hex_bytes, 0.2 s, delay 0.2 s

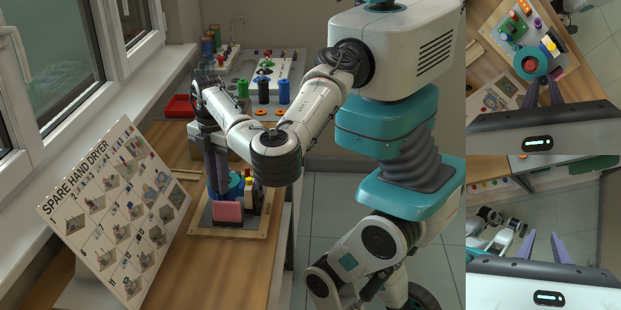R 402 553 1599, 0 100 0, 50 0 87, 40. L -84 652 987, 0 100 -1, 75 -1 -66, 22. Base. Camera 764, -4 50 87, 100 8 0

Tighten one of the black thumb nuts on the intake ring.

800800800800800800AF68027F78018007F3CF4E3C800800800
